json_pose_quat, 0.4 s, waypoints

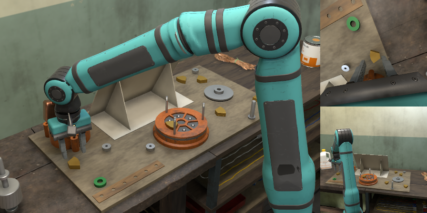R 578 360 69, 1 -1 -100, 19 98 -1, 46. Camera -311 791 841, 64 -55 -54, -65 -76 0
{"arm": {"position": [0.578, 0.360, 0.069], "rotation": [0.004, 0.095, 0.996, -0.004], "gripper": 0.046}}

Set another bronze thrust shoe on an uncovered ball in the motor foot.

{"arm": {"position": [0.581, 0.363, 0.031], "rotation": [0.003, 0.097, 0.995, 0.000]}}
